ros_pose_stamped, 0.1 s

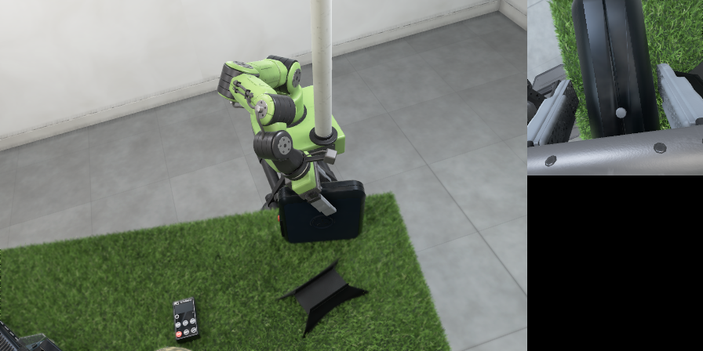R 58 473 177, -48 13 -87, 26 97 0, 80. Camera 293 1078 1030, -10 -64 -76, -95 28 -12
pose: {position: {x: 0.0577, y: 0.4730, z: 0.1768}, orientation: {x: -0.126, y: -0.958, z: -0.036, w: 0.256}}
gripper: {position: 0.0804}

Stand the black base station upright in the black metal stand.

pose: {position: {x: 0.0609, y: 0.4719, z: 0.1766}, orientation: {x: -0.125, y: -0.956, z: -0.038, w: 0.262}}
